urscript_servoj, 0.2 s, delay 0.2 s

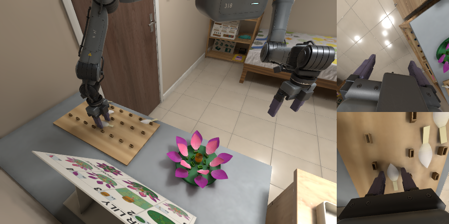R joints 57 89 -116 71 -32 15 30, 195 -722 826, 0 -1 -100, -78 62 0, 44. L joints 24 -13 -25 88 -1 -115 29, 500 -4 990, 0 0 -100, 0 -100 0, 94. Torso joints 519. Base. Camera 847 -549 1421, -72 18 -67, 26 97 -2
servoj([1.0019, 1.5512, -2.0279, 1.2436, -0.5649, 0.2622, 0.5170]) # right
rq_move(135) # right
servoj([0.4240, -0.2239, -0.4425, 1.5310, -0.0166, -2.0067, 0.5075]) # left
rq_move(0) # left
set_torso([0.519])
set_base([0.000, 0.000, 0.0000])

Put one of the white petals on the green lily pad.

servoj([0.9939, 1.5428, -2.0319, 1.2373, -0.5528, 0.2639, 0.5244]) # right
rq_move(143) # right
set_base([0.000, 0.000, -0.0001])
